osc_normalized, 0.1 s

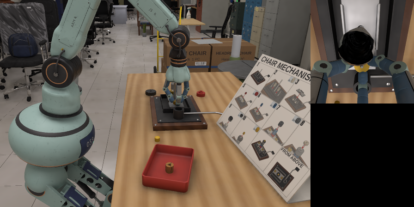R 396 58 911, -1 9 -100, 95 -32 -4, 21, tips 0 -19 146, 15 9 147, -15 10 146. Base. Camera 454 -907 1304, -14 91 -39, 99 15 0

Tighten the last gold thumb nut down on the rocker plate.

[0.000, 0.000, 0.000, -0.005, 0.038, -0.341, 0.91, 0.000, 0.000, 0.000, 0.000, 0.000, 0.000, -0.007, -0.004, 0.000, 0.000, 0.000, 0.000]
